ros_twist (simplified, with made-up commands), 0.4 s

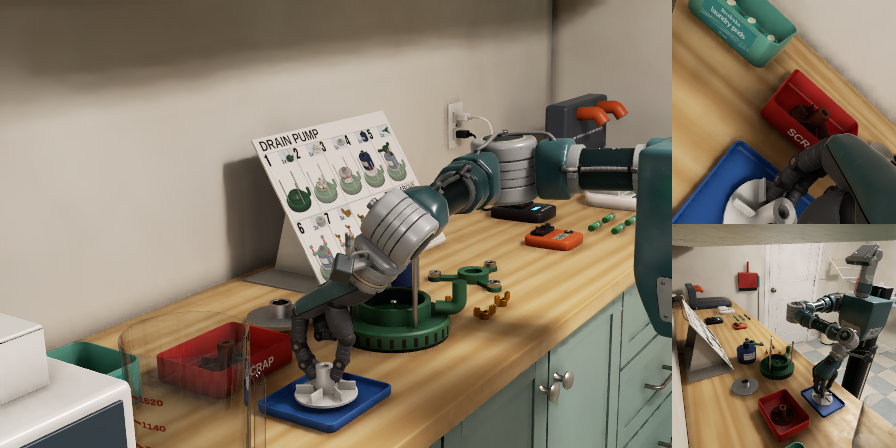R 459 244 48, 0 0 -100, 99 13 0, 17, tips 15 30 124, 24 60 126, 6 63 125, -10 40 63, -21 39 57. Camera -275 1090 523, 62 -74 -25, -77 -63 -3

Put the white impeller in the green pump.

twist: {linear: {x: 0.012, y: -0.039, z: 0.179}, angular: {x: 0.00, y: 0.00, z: -0.05}}
gripper: {position: 0.002}
thumb: {thumb_x: 0.000, thumb_y: 0.006, thumb_z: -0.001}
index: {index_x: -0.002, index_y: -0.003, index_z: -0.001}
middle: {middle_x: 0.000, middle_y: -0.002, middle_z: 0.000}
ring: {ring_x: 0.000, ring_y: 0.000, ring_z: -0.007}
little: {little_x: -0.001, little_y: 0.000, little_z: -0.007}
